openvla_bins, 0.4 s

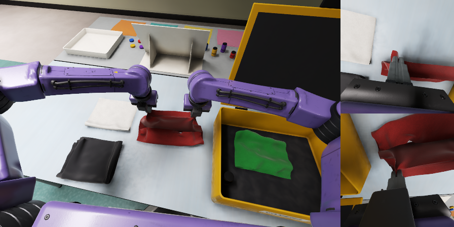R 100 0 637, 3 39 92, -100 -6 5, 2. L -94 -20 651, 3 39 92, 99 11 -8, 2. Base. Head 6 54. Camera 643, 0 -58 -81

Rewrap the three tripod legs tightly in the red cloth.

128 134 123 131 129 128 3 127 133 123 129 128 128 1 128 128 128 128 128
